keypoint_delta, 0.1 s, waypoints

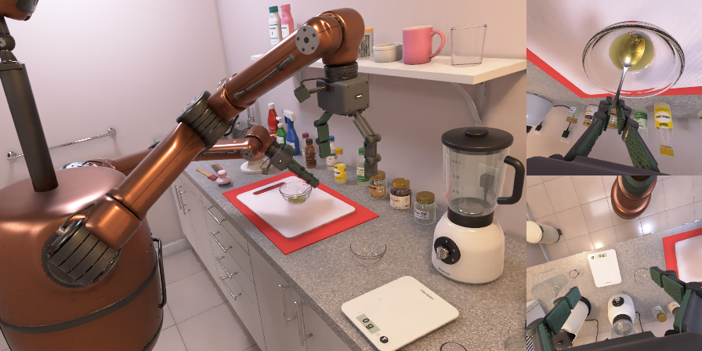R 131 322 759, 0 100 0, -45 0 89, 138. L 104 612 1333, 70 71 -10, 14 0 99, 12. Camera 702, -5 39 92, 99 14 0

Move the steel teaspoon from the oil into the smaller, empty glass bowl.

R500500500 L499500500499499487502499511
